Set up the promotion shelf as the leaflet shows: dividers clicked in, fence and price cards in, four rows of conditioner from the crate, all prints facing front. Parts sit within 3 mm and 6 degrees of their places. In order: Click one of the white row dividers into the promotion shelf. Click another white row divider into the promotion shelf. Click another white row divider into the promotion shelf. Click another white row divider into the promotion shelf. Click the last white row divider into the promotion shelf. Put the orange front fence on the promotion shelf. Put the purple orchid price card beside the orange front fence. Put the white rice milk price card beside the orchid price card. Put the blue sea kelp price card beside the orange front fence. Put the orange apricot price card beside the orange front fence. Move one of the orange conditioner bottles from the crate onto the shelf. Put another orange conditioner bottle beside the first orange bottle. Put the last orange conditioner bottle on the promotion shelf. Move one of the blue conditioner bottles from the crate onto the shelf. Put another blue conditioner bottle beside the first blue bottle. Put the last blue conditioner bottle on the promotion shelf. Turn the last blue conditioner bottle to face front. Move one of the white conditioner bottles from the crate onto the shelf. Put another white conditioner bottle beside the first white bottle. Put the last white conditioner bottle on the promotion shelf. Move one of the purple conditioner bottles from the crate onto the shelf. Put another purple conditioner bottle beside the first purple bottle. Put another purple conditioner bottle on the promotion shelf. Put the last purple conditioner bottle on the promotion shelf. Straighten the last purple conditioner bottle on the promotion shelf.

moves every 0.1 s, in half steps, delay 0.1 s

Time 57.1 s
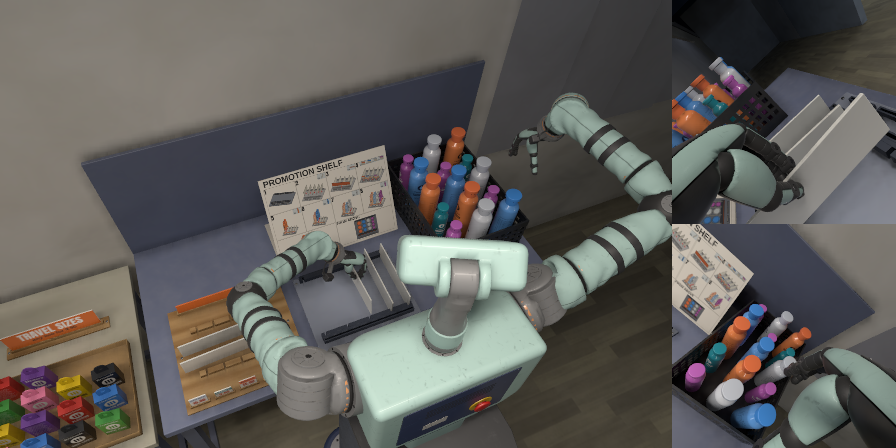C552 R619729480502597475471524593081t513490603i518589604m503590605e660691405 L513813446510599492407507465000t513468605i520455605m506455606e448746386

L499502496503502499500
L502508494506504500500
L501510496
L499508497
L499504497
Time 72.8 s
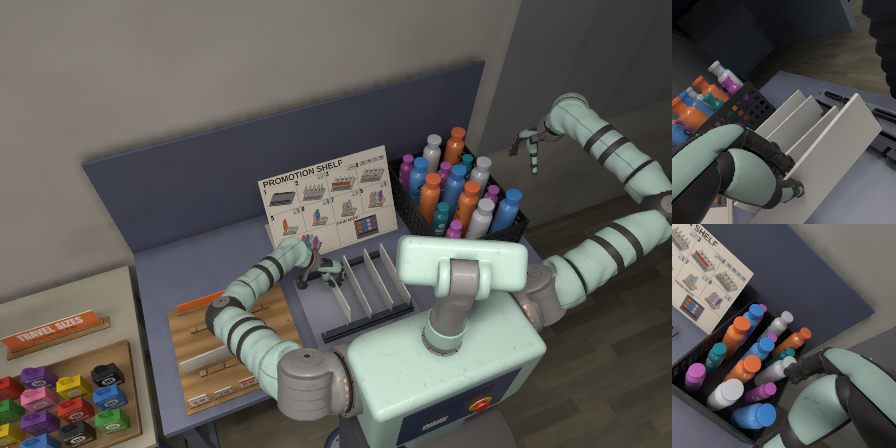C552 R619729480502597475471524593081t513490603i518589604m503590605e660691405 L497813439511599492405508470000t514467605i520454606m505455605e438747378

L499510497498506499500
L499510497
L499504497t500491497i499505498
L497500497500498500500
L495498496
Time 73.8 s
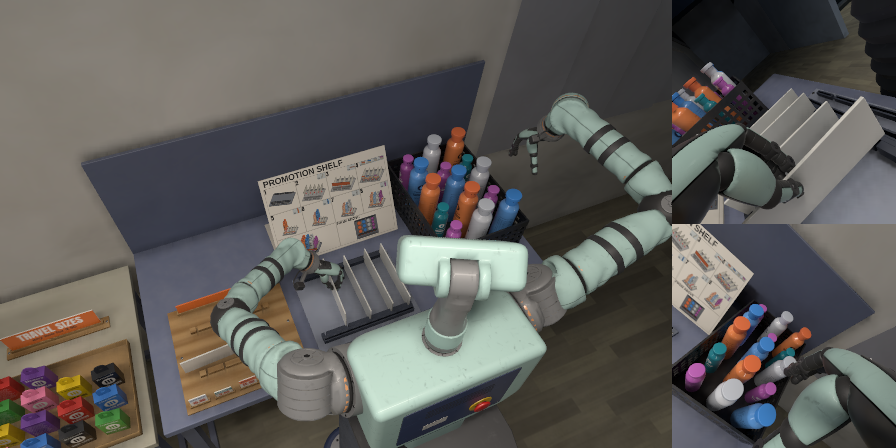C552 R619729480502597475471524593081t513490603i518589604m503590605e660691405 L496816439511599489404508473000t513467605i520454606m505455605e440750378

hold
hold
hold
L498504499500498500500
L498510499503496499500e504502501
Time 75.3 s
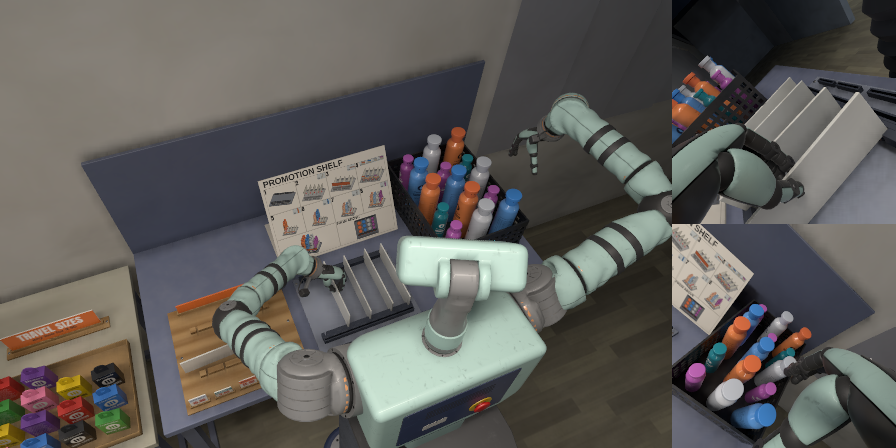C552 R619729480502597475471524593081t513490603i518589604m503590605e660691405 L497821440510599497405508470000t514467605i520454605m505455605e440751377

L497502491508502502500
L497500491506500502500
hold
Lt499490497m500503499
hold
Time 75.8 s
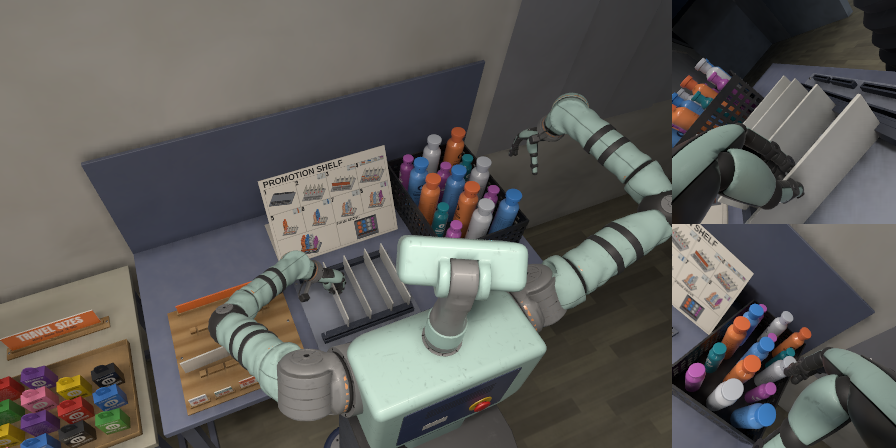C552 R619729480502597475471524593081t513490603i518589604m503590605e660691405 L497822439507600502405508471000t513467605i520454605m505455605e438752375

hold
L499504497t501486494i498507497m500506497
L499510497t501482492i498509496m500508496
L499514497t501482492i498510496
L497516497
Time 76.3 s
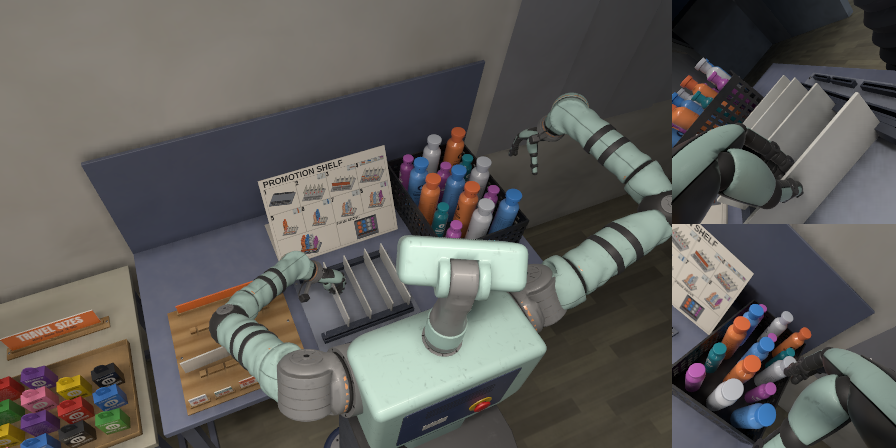C552 R619729480502597475471524593081t513490603i518589604m503590605e660691405 L497823439508600502405508471000t513466604i520454605m505455605e439752375

Lm499508496
hold
L497504495
L499496496
L499492496
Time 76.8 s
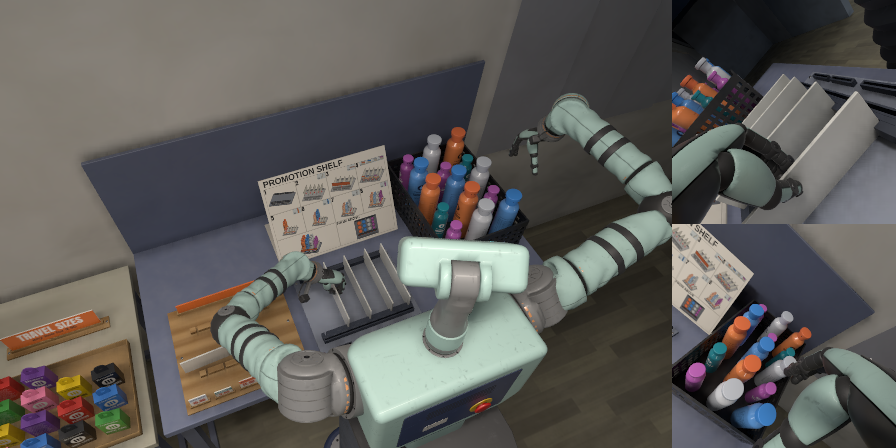C552 R619729480502597475471524593081t513490603i518589604m503590605e660691405 L497824439508600502405508471000t513466604i521454605m505455605e439753375

L499488496
L499488496
hold
hold
hold
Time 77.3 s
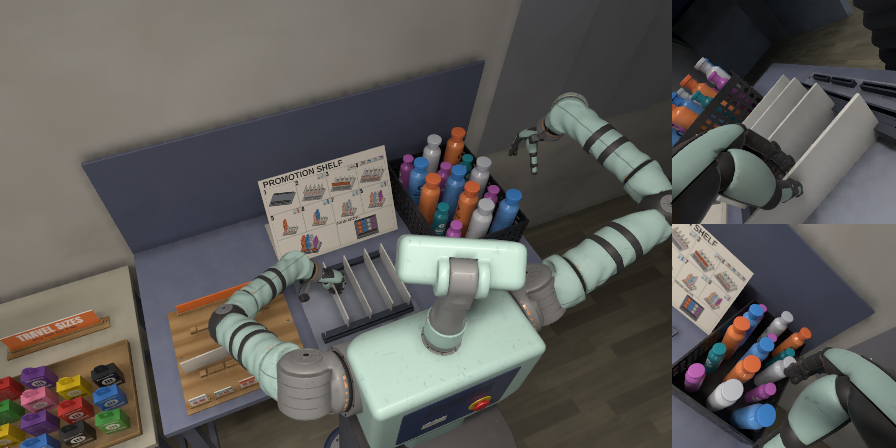C552 R619729480502597475471524593081t513490603i518589604m503590605e660691405 L497823439507600501405508471000t513466604i521454606m505455606e438752375

Lt501487495i498508497m500506497
Lt500495499i499503499m500502499
Lt500501500i500499500m500499500
Lt500501500i500498500
L499494497t500501499i500498500m500498500
Lt500501499i500497500m500497500
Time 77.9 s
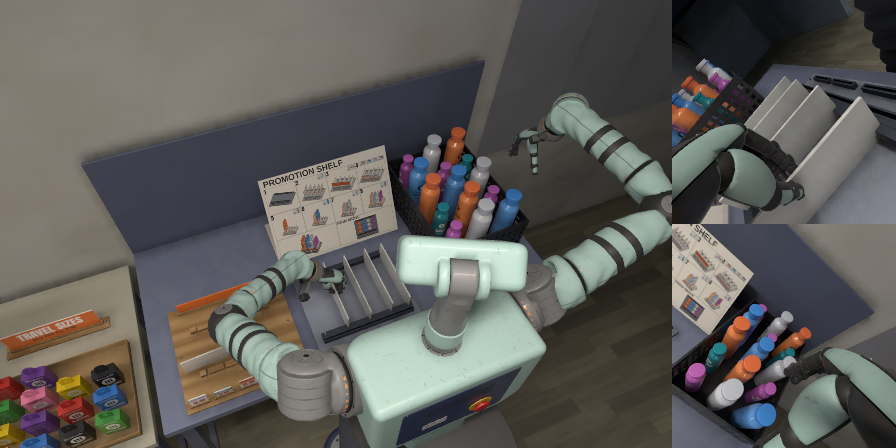C552 R619729480502597475471524593081t513490603i518589604m503590605e660691405 L497822439508600502405508471003t513469605i521453606m505454606e438752375

Lt500505500i500495500m500494500
Lt500505500
Lt500504500
hold
L499496496i499500500
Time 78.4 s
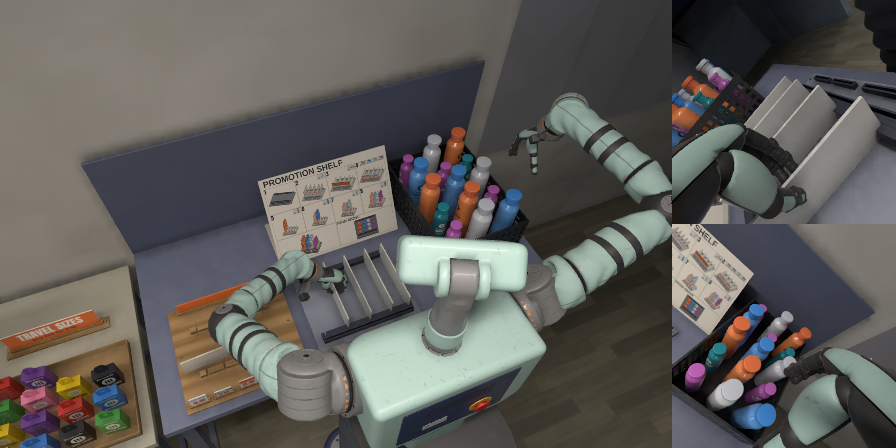C552 R619729480502597475471524593081t513490603i518589604m503590605e660691405 L497822439508600501405508471013t513473604i521448606m505448606e438752375

L499486496
L497476497
L488464492500494500500m500500499
L474460483500484500500
L451470469500470500500
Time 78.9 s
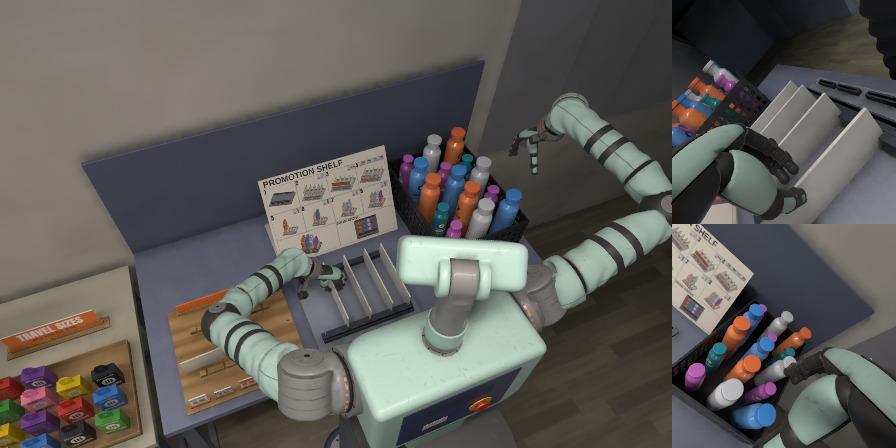C552 R619729480502597475471524593081t513490603i518589604m503590605e660691405 L495816438507600502406507467013t513474604i520448606m505448605e435749374

L426484457500458500500
L408494445500448500500e436458425
L400496440500442500500e440458411
L398496438501438498500
L398496438501438498500
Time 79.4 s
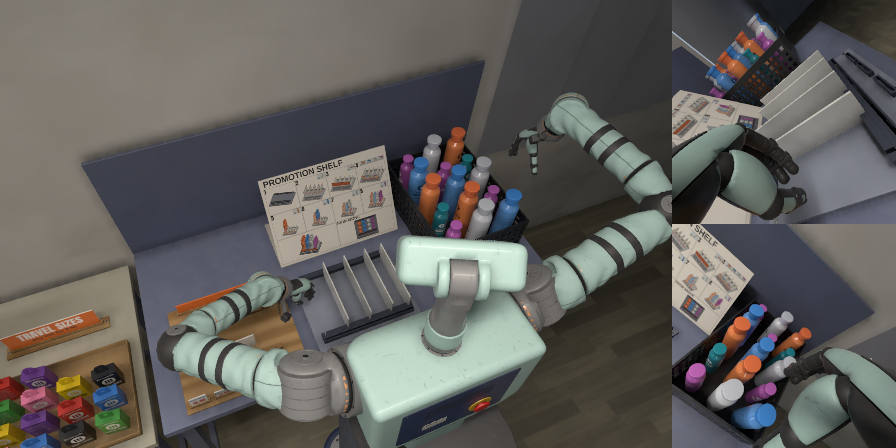C552 R619729480502597475471524593081t513490603i518589604m503590605e660691405 L475813427505600505427507432013t513474604i520448606m505448605e419738356

L398496440500438500500
L396498439499436502500
L394498438499436502500
L393498440500436500500
L395500441500436500500
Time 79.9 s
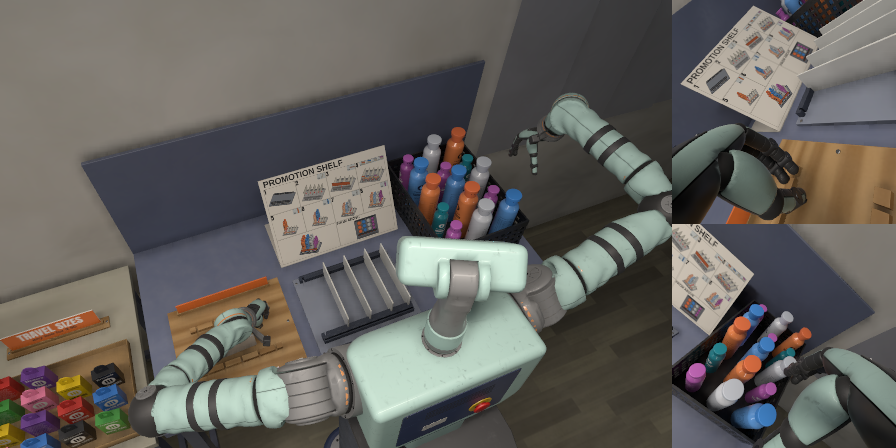C552 R619729480502597475471524593081t513490603i518589604m503590605e660691405 L443812408502600507484507401013t513474604i520448606m505448605e413737324

L395500441499438502500
L405498448499444504500
L420498455499452502500
L443500467499466502500
L466500481499480502500
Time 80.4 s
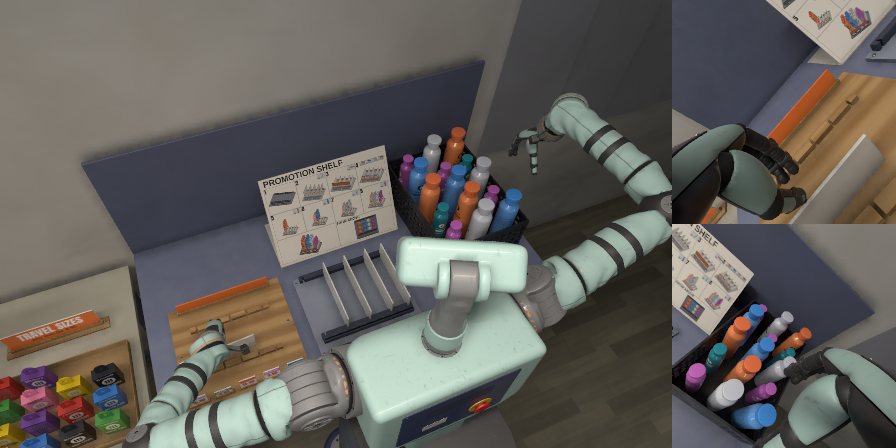C552 R619729480502597475471524593081t513490603i518589604m503590605e660691405 L418812394499600507535507406013t513474604i520448606m505448605e415735306

L484498491499490502500
hold
hold
hold
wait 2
L502500501
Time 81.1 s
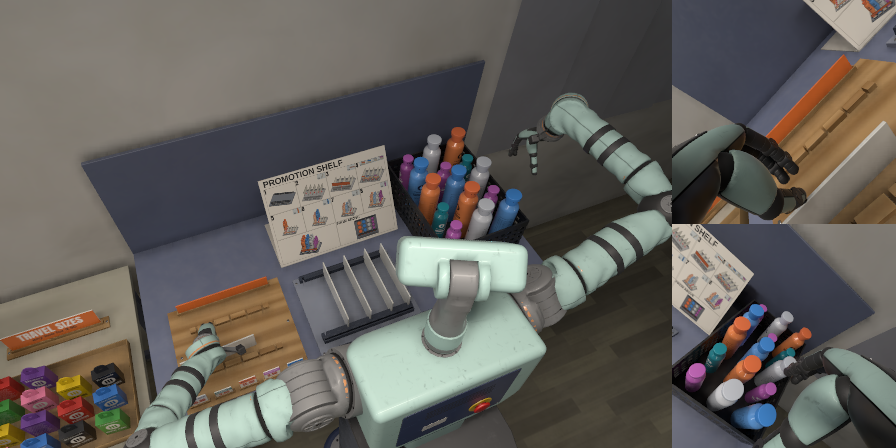C552 R619729480502597475471524593081t513490603i518589604m503590605e660691405 L415812392497600506540507409013t513474604i520448606m505448605e416735304

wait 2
L501496498
hold
L501498498
L501504498
L501512498
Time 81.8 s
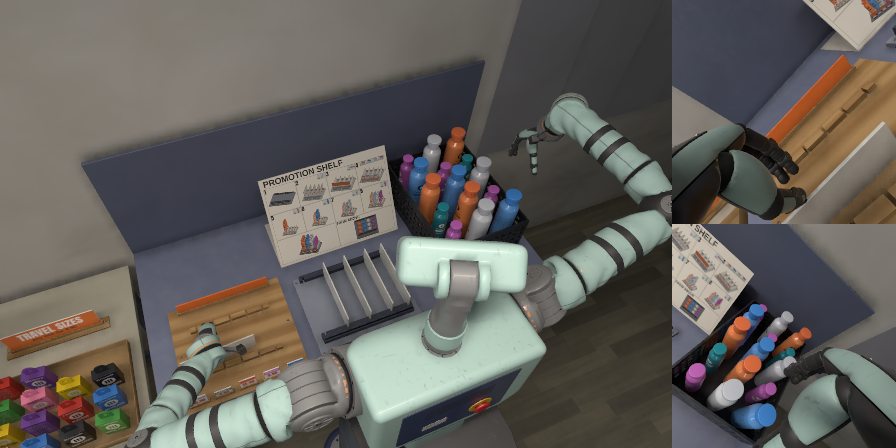C552 R619729480502597475471524593081t513490603i518589604m503590605e660691405 L415813393497600506540507409013t513474604i520448606m505448605e416735304

L501524498
L501530498
L501532498
L501530498
L501522498
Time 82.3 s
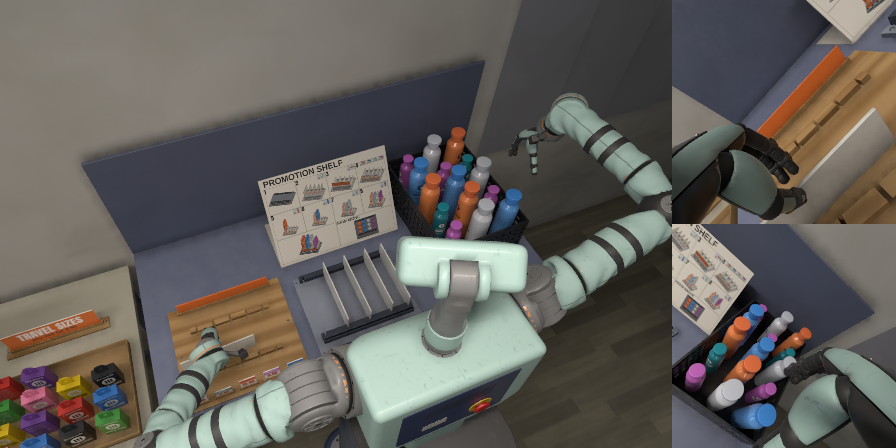C552 R619729480502597475471524593081t513490603i518589604m503590605e660691405 L415819393497600506540507409013t513474604i520448606m505448605e418741305

L501512498
L501504498
hold
hold
Lt500498500i500504500m500502500
Lt500496500i500506500m500504500
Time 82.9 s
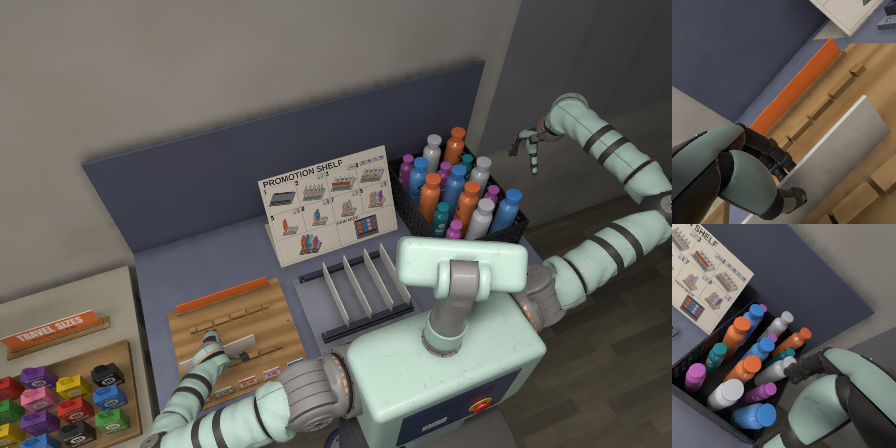C552 R619729480502597475471524593081t513490603i518589604m503590605e660691405 L416824393497600506540507409013t513474604i520448606m505448605e419745305

Lt500496500
Lt500496500i500506499m500504500
Lt500496500i500506499m500504500
Lt500496500i500505500m500504500
Lt500501500i500499500m500505500
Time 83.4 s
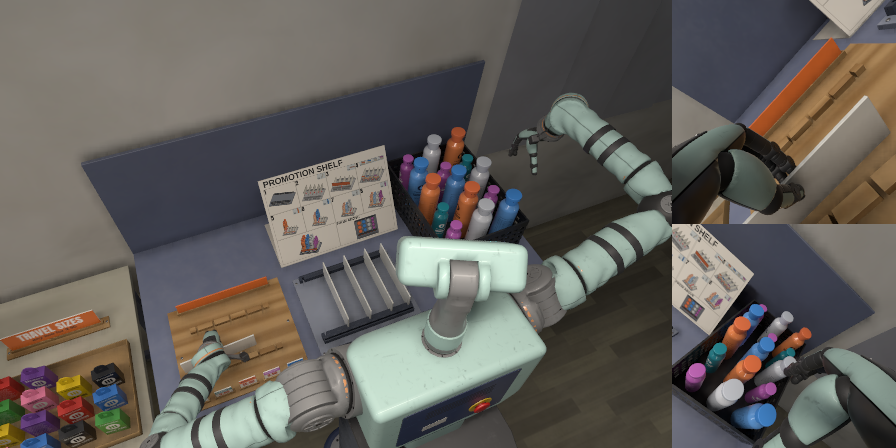C552 R619729480502597475471524593081t513490603i518589604m503590605e660691405 L416824393497600506540507409003t513469605i520455605m505453605e419745305

Lt500498499i499502499m499500500
Lt500494498i499504498m500501499
Lt501489497i499504498m500501499
L498496499i500502499m500502499
L499488497t501488497i499503499m500503499
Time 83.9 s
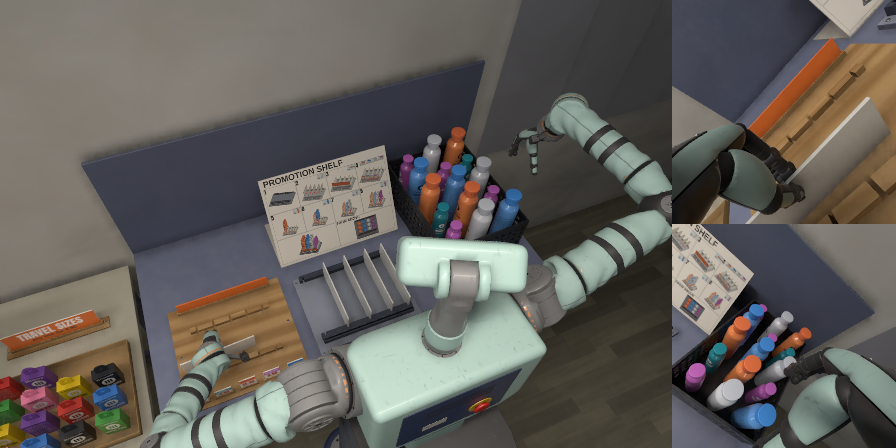C552 R619729480502597475471524593081t513490603i518589604m503590605e660691405 L416824393497600506541507409001t513470605i520457606m505456605e419745305

L501476498t501490497
L501458498
L501440498
L501430498
L502430501
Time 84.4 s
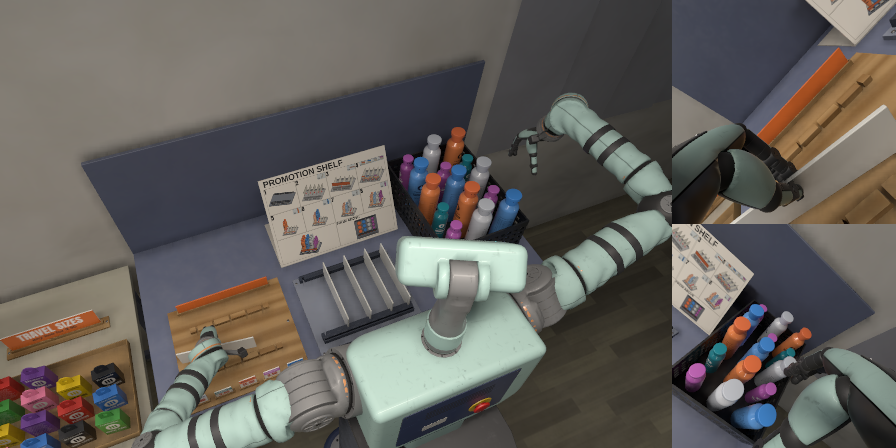C552 R619729480502597475471524593081t513490603i518589604m503590605e660691405 L415815393497600506540507409000t512469605i519458606m506455605e417738304

L508444502500504500500
L517460507501512498500
L529476516501522498500
L542490526501532498500t503490497m499505498
L555496532501542498500
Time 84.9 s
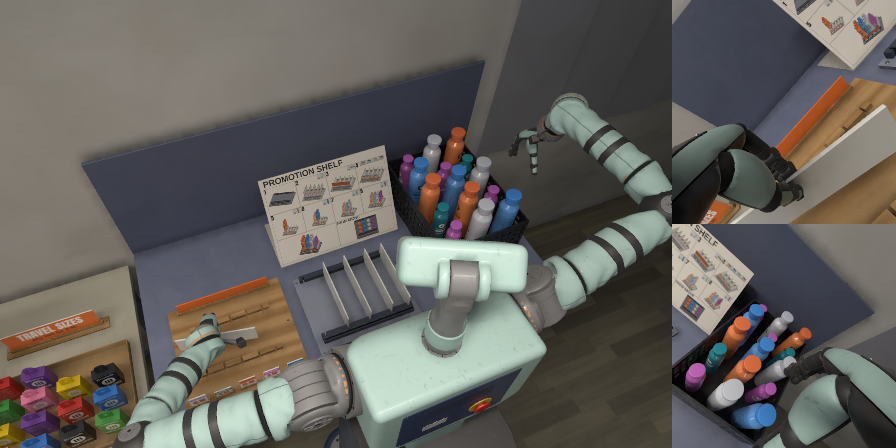C552 R619729480502597475471524593081t513490603i518589604m503590605e660691405 L418803394498600507535507406000t512469605i519458606m506455605e414727305

L562496537501548498500
L565496538501550498500
L565496538501550498500
L565496538501550498500
L565496540501550498500
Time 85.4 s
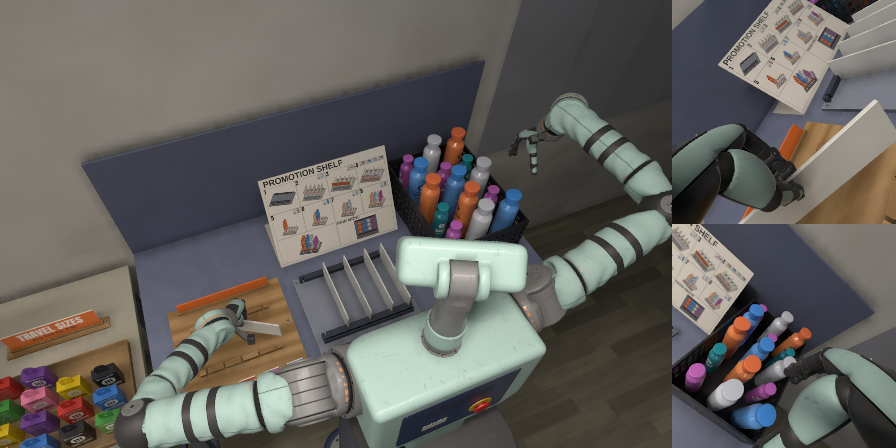C552 R619729480502597475471524593081t513490603i518589604m503590605e660691405 L436803405502600507488507401000t513469605i519457606m505456605e412728316

L565496540499550496500
L565496538499550497500
L565496538499548497500
L565498540499548497500
L565496540501550498500
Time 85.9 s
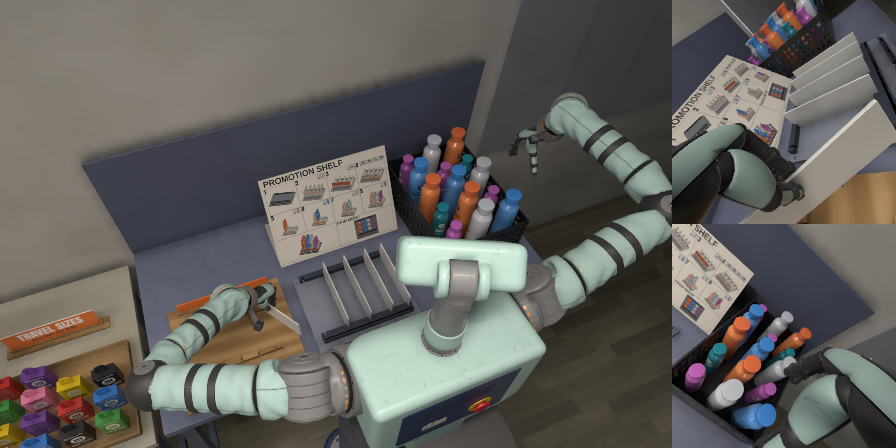C552 R619729480502597475471524593081t513490603i518589604m503590605e660691405 L452803416506600504448507415000t513469605i519457606m505456605e412730335

L565496538501550498500
L565496538498550499500
L564496537498548499500
L557500533498542499500e537520573
L548506528498536499500e538516565
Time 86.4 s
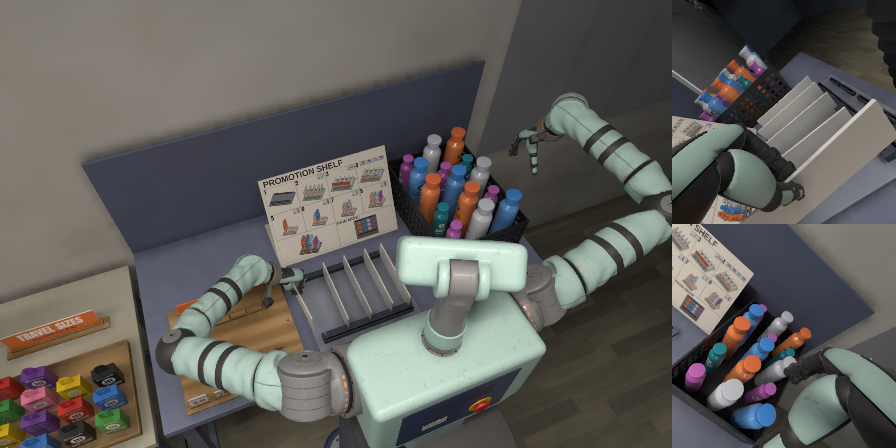C552 R619729480502597475471524593081t513490603i518589604m503590605e660691405 L472803428509600499412507453000t513469605i519457606m505456605e419739356

L532516519499524497500e533520546
L518526508497514497500
L506532502496506499500
L499532497496500499500
L499524497
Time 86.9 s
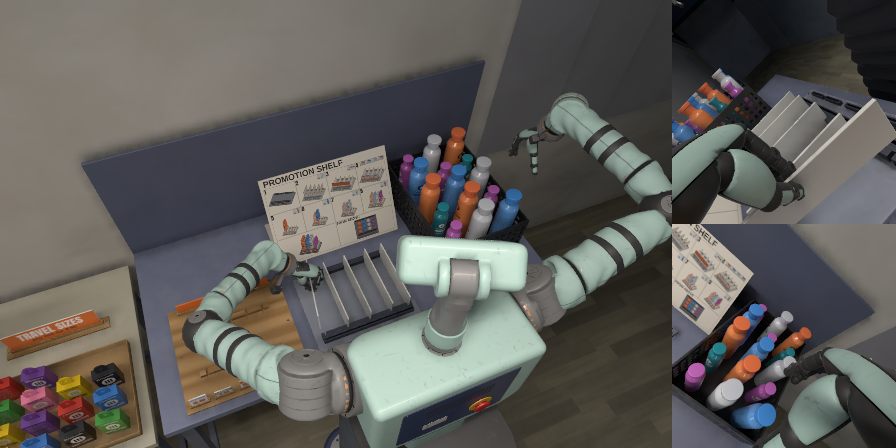C552 R619729480502597475471524593081t513490603i518589604m503590605e660691405 L480809433510599494404508472000t513469605i519457606m505456605e428745368

L499512497498500499500
hold
hold
L499498497
hold
